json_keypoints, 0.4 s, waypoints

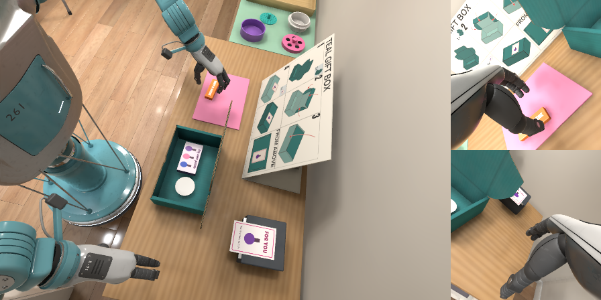R 495 -280 148, 0 0 -100, 100 0 0, 96, tips 15 -12 123, 21 106 124, 4 106 125. L 535 274 82, 0 0 -100, -99 13 0, 60, tips 15 -9 124, 21 -84 125, 4 -84 125. Base. Camera 631 -239 691, 1 43 -90, 97 21 12
{"right": {"points": [495.2, -279.6, 268.1, 437.2, -279.5, 148.1, 553.2, -279.5, 148.1], "thumb": [15.0, -12.0, 123.1], "index": [21.2, 105.6, 124.3], "middle": [4.0, 106.3, 125.3]}, "left": {"points": [535.0, 274.8, 202.3, 495.2, 279.3, 82.4, 574.1, 269.1, 82.3], "thumb": [14.6, -9.5, 124.5], "index": [21.1, -83.8, 125.2], "middle": [3.9, -84.2, 125.0]}, "base": [0.0, 0.0, 0.000]}

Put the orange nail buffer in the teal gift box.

{"right": {"points": [495.3, -279.5, 268.0, 437.2, -279.5, 148.1, 553.2, -279.5, 148.0]}, "left": {"points": [536.5, 314.4, 161.5, 497.1, 318.3, 41.4, 576.4, 310.6, 41.6], "thumb": [14.6, -9.8, 124.5], "index": [21.1, -83.4, 125.2], "middle": [3.9, -83.2, 125.0]}, "base": [0.1, 0.0, 0.000]}
